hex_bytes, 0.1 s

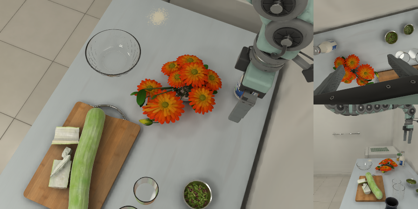R 222 605 317, 0 100 0, -38 0 -92, 110. Camera 1792, 4 90 43, 100 -5 0

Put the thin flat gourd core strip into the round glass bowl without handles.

7FC8048048007FE8025D1
